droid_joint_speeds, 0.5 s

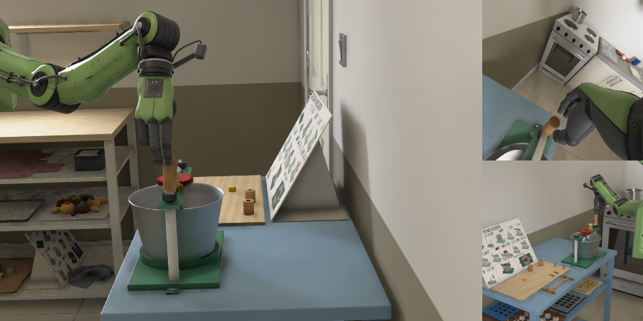R joints 64 52 48 -108 57, 469 -663 277, 5 23 -97, -24 -94 -23, 33, tips 14 23 124, 24 71 126, 7 70 125, -10 40 66. Torso joints 698. Base. Camera 375 -1943 571, 18 95 -24, 98 -19 -3

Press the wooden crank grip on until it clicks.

[0.04, 0.02, 0.03, -0.01, -0.10, 0.66, 0.000, 0.000, 0.000, 0.000, 0.000, 0.000, 0.000, 0.000, 0.000, 0.000, 0.000, 0.000, 0.000, 0.000, 0.000, 0.000]
